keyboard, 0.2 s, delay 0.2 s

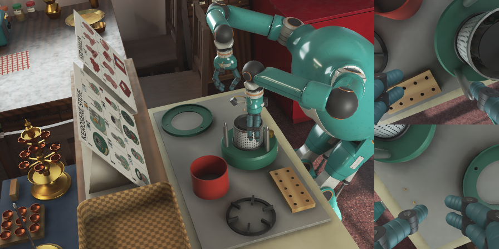R 50 1032 1613, -1 100 0, -98 -1 20, 20, tips 0 -19 146, 12 18 146, -12 18 146. L 134 1032 1321, 2 100 0, 26 -1 97, 80, tips 0 49 145, 12 -47 147, -12 -47 147. Base. Camera 1245, -6 60 80, 99 11 0

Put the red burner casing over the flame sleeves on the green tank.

L> z38 thumb 0 24 -3 index 0 -23 -3 middle 0 -22 -3
